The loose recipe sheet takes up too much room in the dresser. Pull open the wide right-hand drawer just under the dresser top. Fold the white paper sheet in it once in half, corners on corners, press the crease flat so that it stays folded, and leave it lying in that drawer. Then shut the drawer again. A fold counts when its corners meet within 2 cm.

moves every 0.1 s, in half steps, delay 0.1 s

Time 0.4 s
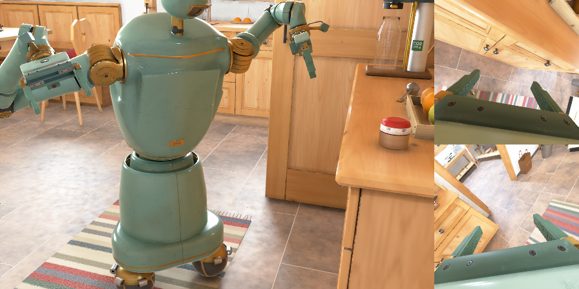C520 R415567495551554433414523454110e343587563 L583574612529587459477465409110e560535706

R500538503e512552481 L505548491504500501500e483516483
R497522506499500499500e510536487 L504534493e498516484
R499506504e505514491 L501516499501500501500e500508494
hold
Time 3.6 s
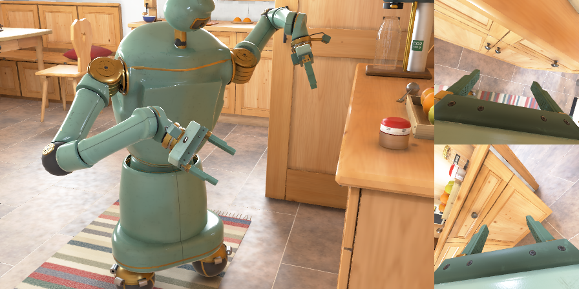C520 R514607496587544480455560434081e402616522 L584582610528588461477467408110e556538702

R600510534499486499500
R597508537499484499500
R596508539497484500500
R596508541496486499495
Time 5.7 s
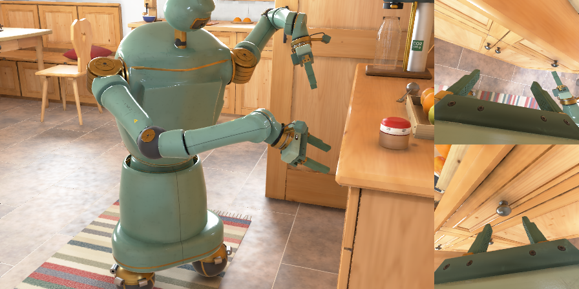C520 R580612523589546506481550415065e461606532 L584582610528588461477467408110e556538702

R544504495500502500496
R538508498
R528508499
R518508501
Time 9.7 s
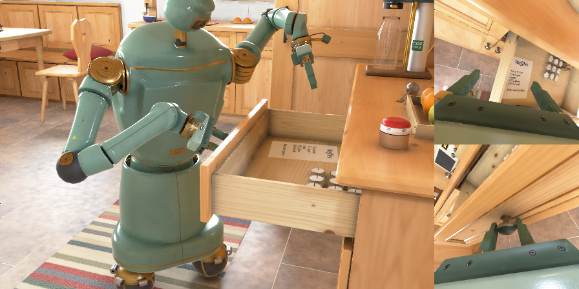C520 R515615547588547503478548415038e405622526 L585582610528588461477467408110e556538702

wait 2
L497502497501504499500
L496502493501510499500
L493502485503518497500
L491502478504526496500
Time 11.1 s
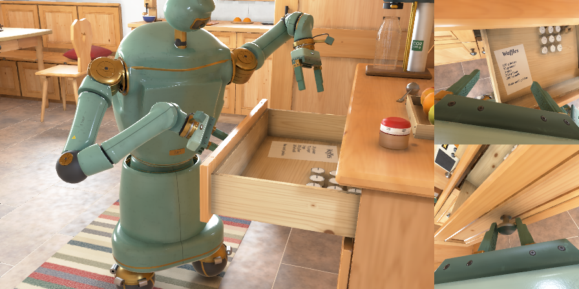C520 R515615547588547503478548415038e405622526 L580583596515590459430481431110e577543689

L489502471506534494500
L488504472506534494500
L488504472506534494500
L488504472507534493500
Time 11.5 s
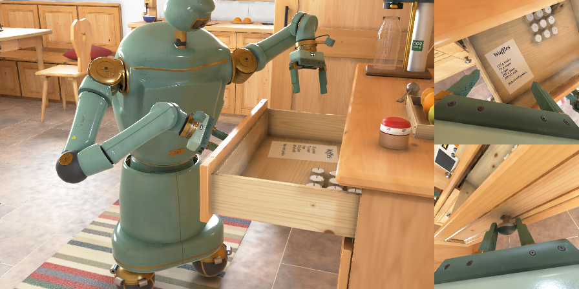C520 R515615547588547503478548415038e404622526 L578584589509591461414487451110e585546680

L489502471507534493500
L491502472506534494500
L491502472504534493500
L489504473504534493500
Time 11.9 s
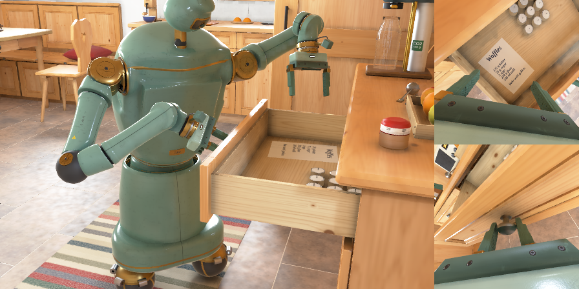C520 R515615547588547503478548415038e404622526 L575584582504593464403494475110e588542671

L489506473506534494500
L489510473507532496500
L491524478513528495500
L492542482515526495500
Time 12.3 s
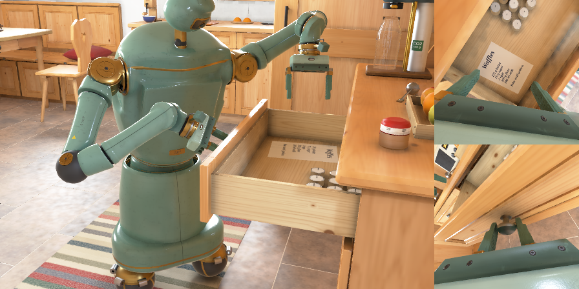C520 R515615547588547503478548415038e405622526 L573586576500595470400499499110e588535662

L493562487523522497500
L494576492525518497500
L494578494525516497500
L496570496524514498500
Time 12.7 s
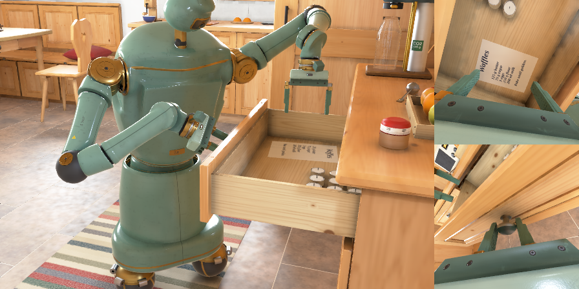C520 R515615547588547503478548415038e405622526 L572597573499599485401501514110e589532651

L497552497517510497500
L496534499510506498500
L497516500
L499504501501500499500
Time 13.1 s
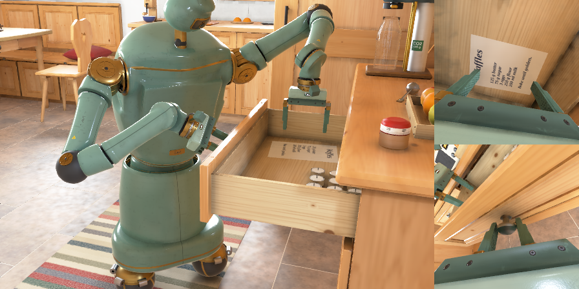C520 R515615547588547504478548415038e404622526 L571610572500600500402500522110e589531638

hold
L499500501500500500500
L499502501
hold
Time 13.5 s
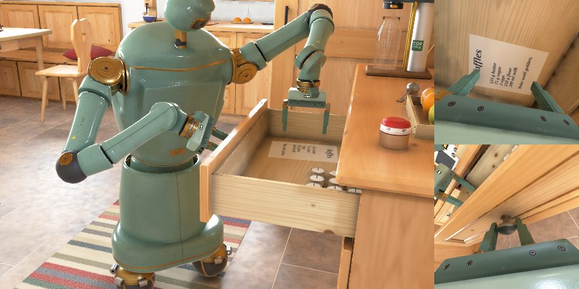C520 R515615547588547504478548415038e404622526 L571610572500600500402500522110e589531638

L500510503
L502520504
L503536506
L503546506500498500500
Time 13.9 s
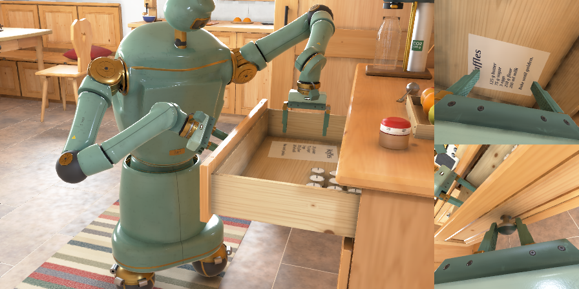C520 R515615547588547504478548415038e404622526 L572613572500600500402500522110e590533637

L503552506
L502550504499498501500
L500540503
L500528503
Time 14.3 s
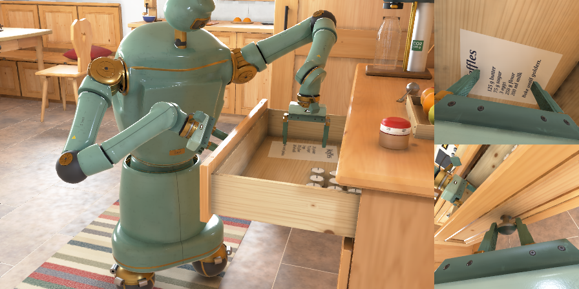C520 R515615547588547504478548415038e404622526 L573623573499600500402499521110e592537635

L499516501499500499500
L499510501
hold
L499506501
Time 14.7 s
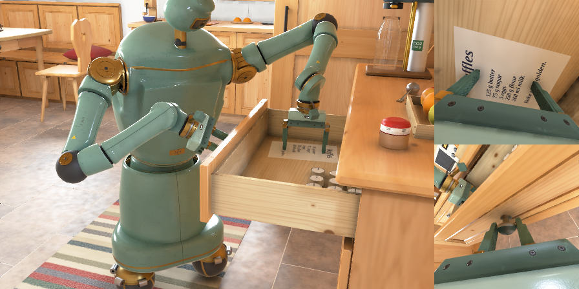C520 R515615547588547504478548415038e404622526 L573626573500600500402500521110e593538634

hold
hold
L499506501
L499508501500500500500
hold
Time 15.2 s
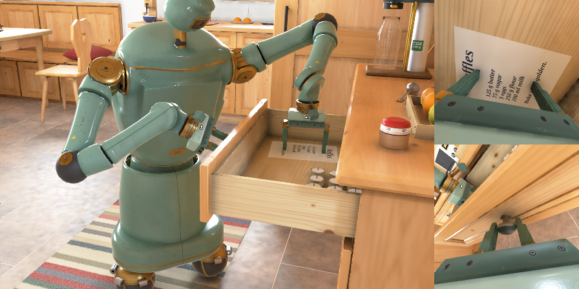C520 R515615547588547504478548415038e404622526 L573626573501600499402501520110e593538634

L499510501
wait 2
L499510501500500500493
hold
L499508501
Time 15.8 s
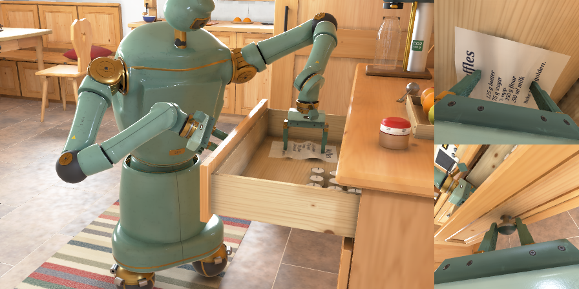C520 R515615547588547504478548415038e404622526 L573626573501600500402501521103e593538633

hold
L500508503500500500492
L500510503
hold
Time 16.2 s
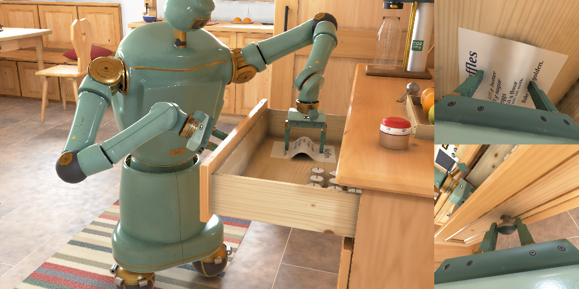C520 R515615547588547504478548415038e404622526 L573626573501600500402501521095e593538633

hold
L500508503500500500495
hold
L499510501
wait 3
L499498501500500500492
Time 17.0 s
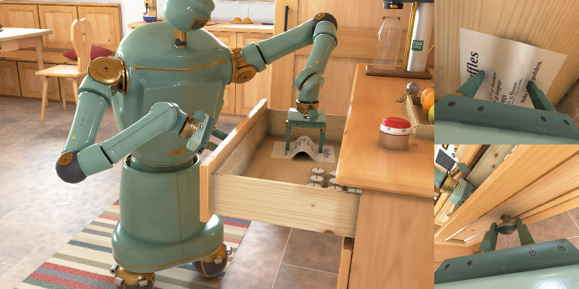C520 R515615547588547504478548415038e404622526 L573626573501600500402501521091e593538633

L500494503500500500490
L500488503500500500490
L499482501500500500490
L500478500500500500490
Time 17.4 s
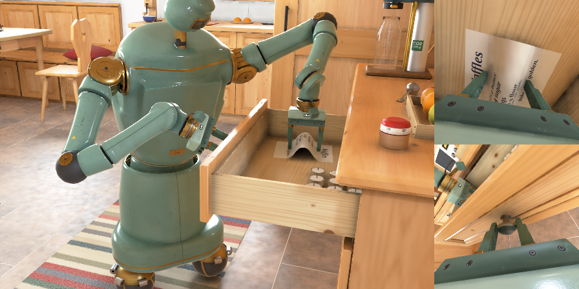C520 R515615547588547504478548415038e404622526 L573624573501600500402501520071e592537634

L499476501500500500490
L499476501500500500490
L499476501499500499490
L499476501500500500490
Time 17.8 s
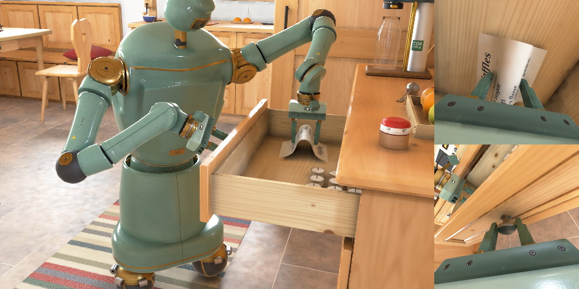C520 R515615547588547504478548415038e404622526 L573618573501600500402501521051e591534637

L499478501500500500490
L500482500500500500490
L500484500500500500490
L499486501
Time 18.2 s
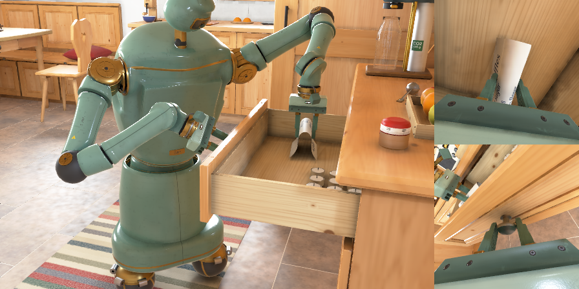C520 R515615547588547504478548415038e404622526 L573614573501600500402501520031e590533638

L499490501500500500497
hold
hold
hold
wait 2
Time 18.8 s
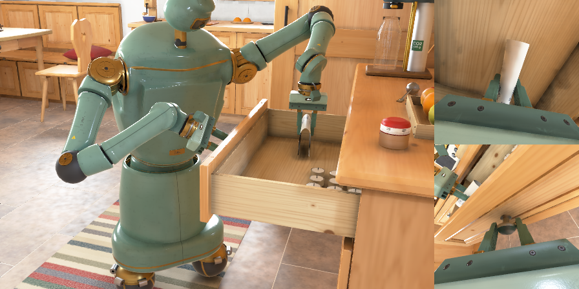C520 R515615547588547504478548415038e404622526 L573612573501600500402501520028e590532639

L499502504500500500503
hold
L499502501500500500497
hold
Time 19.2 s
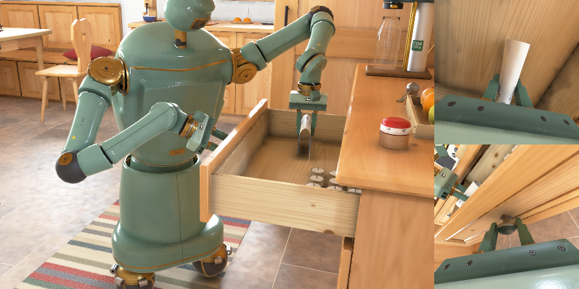C520 R515615547588547504478548415038e404622526 L573612573501600500402501520031e590532639

L499500501
hold
hold
hold
L499502501499500499490
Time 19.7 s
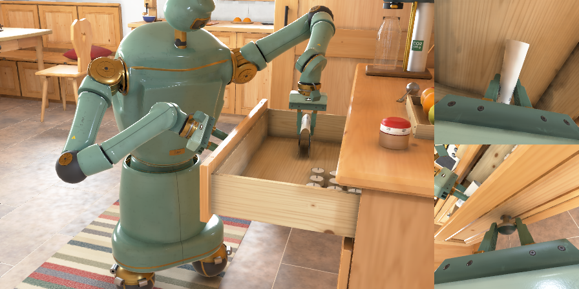C520 R515615547588547504478548415038e404622526 L573612573501600500402501520028e590532639

L499502501499500499490
L499500501500500500497
hold
hold
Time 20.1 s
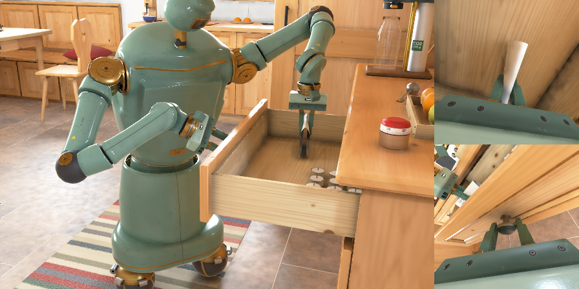C520 R515615547588547504478548415038e404622526 L573612573501600500402501521015e590532639

hold
L499502501500500500493
L499502501500500500493
L499502501500500500495
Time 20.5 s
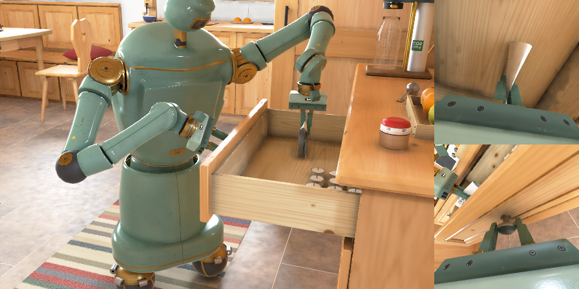C520 R515615547588547504478548415038e404622526 L573612573501600500402501521006e590532639

hold
hold
hold
L501500501498500496500
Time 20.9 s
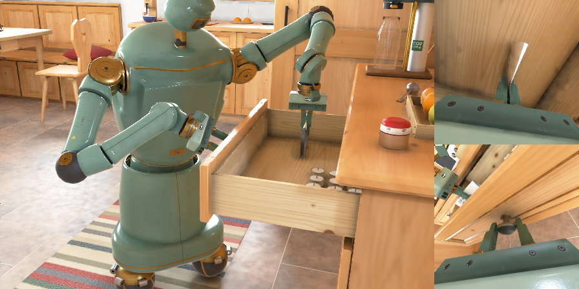C520 R515615547588547504478548415038e404622526 L573612573501600500402501521002e590532639

L506498500498500493500
L511498497497500486500
L518498495494500478500
L522498494494500469500
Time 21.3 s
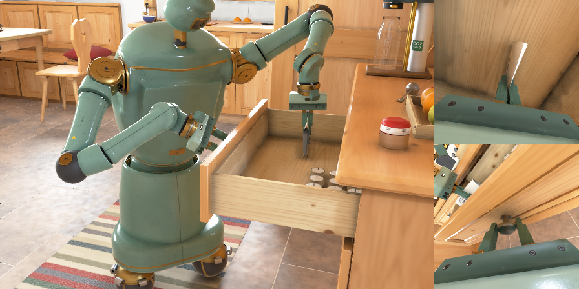C520 R515615547588547504478548415038e404622526 L575612572508600498403509520002e589531638

L530498492494500466500
L531502491493500463500e490488479
L530506492492500462500e498500479
L528510494492500465500e501506476
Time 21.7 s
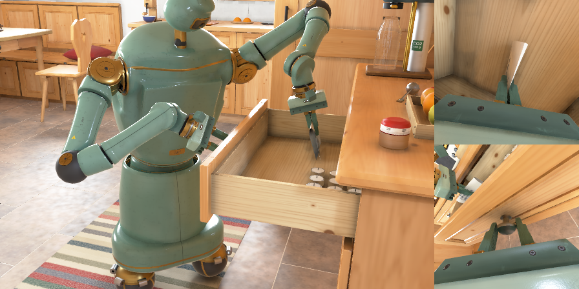C520 R515615547588547504478548415038e404622526 L581612570533594493408534519002e586527634

L527514492492500468500e504510473
L522520494494500472500e505516469
R499498501 L515524495495500479500e506518473
L507522498497500489500e507516484
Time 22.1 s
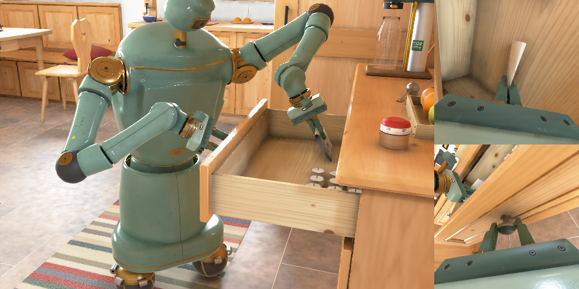C520 R515615547588547504478548415038e404622526 L586615569553584489418554517002e587530628

L503518500e508516494
L500512503499500499533e507512501
L499506501
hold
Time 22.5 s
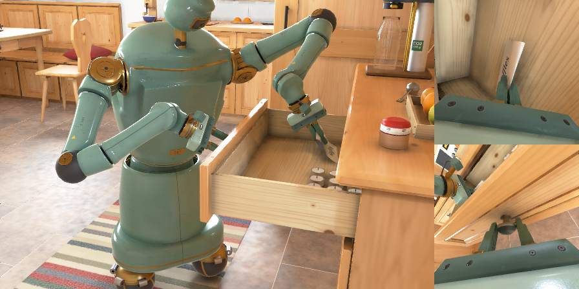C520 R515615547588546504478548415038e404622526 L587618568556582488420558516017e589534625

hold
L497500503500500500530
L494500503
L492500503
